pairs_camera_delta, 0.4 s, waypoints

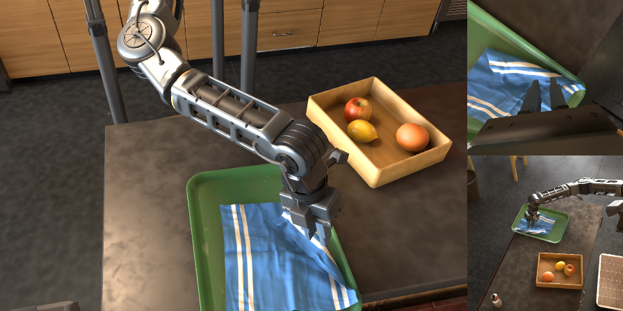R 159 148 797, 26 72 65, 79 24 -57, 21. Camera 750, 0 -69 -72

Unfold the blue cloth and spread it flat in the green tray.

position x=-23 y=-19 z=+21 rotation rx=+13.0 ry=+21.7 rz=+3.7
